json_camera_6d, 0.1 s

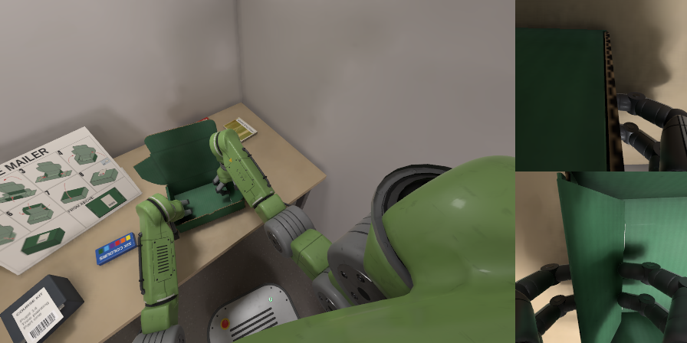R -98 65 807, -1 59 81, -92 31 -24, 34, tips 18 -25 130, 18 25 129, -18 25 129, -18 -24 130. L -309 156 765, -18 20 96, -92 32 -24, 6, tips 19 9 125, 18 -12 126, -18 -12 127, -18 9 127. Base. Camera 719, 0 -59 -81
{"right": {"position": [-0.098, 0.065, 0.807], "rotation": [0.392, 0.744, -0.541, -0.920, 0.312, -0.237], "gripper": 0.034, "thumb": [0.018, -0.025, 0.130], "index": [0.018, 0.025, 0.129], "middle": [-0.018, 0.025, 0.129], "ring": [-0.018, -0.024, 0.130]}, "left": {"position": [-0.309, 0.156, 0.765], "rotation": [0.359, 0.924, -0.129, -0.916, 0.322, -0.239], "gripper": 0.006, "thumb": [0.019, 0.009, 0.125], "index": [0.018, -0.012, 0.126], "middle": [-0.018, -0.012, 0.127], "ring": [-0.018, 0.009, 0.127]}, "base": [0.000, 0.000, 0.000]}

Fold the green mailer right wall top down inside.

{"right": {"position": [-0.095, 0.078, 0.822], "rotation": [0.392, 0.763, -0.513, -0.919, 0.342, -0.194], "gripper": 0.027, "thumb": [0.018, -0.022, 0.129], "index": [0.018, 0.020, 0.128], "middle": [-0.018, 0.020, 0.128], "ring": [-0.018, -0.018, 0.128]}, "left": {"position": [-0.309, 0.156, 0.766], "rotation": [0.356, 0.926, -0.127, -0.916, 0.320, -0.240], "gripper": 0.000, "thumb": [0.019, 0.004, 0.122], "index": [0.018, -0.004, 0.123], "middle": [-0.018, -0.002, 0.120], "ring": [-0.018, -0.003, 0.118]}, "base": [0.000, 0.000, 0.000]}
